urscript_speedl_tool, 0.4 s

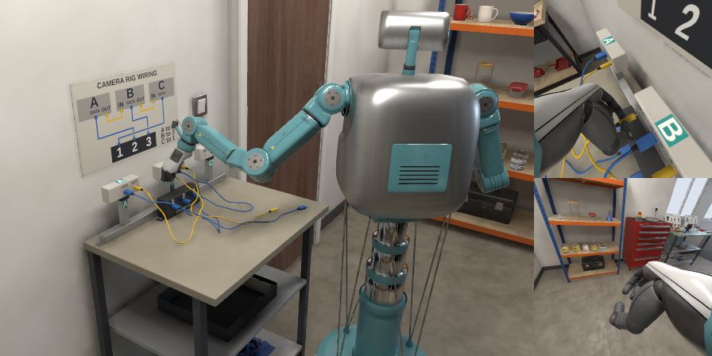R 792 647 1966, -18 82 54, 95 0 32, 10, tips 18 30 107, 17 65 108, 7 44 74. L -326 714 1650, -14 85 50, 51 -37 78, 0, tips 18 -36 106, 19 -55 109, 7 -45 62. Base. Camera 860, 1 39 92, 100 -2 0

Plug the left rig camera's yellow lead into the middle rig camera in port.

speedl(in_tool([0.000, 0.000, 0.000, 0.00, 0.00, 0.00]), a=5) # right
rq_move(230) # right
set_thumb([0.000, 0.000, 0.000]) # right
set_index([0.000, 0.000, 0.000]) # right
set_middle([0.000, 0.000, 0.000]) # right
speedl(in_tool([0.022, 0.000, 0.007, 0.04, -0.01, -0.13]), a=5) # left
rq_move(255) # left
set_thumb([0.003, -0.014, -0.008]) # left
set_index([0.002, 0.013, -0.008]) # left
set_middle([0.000, 0.000, 0.000]) # left
set_base([0.000, 0.000, 0.000])
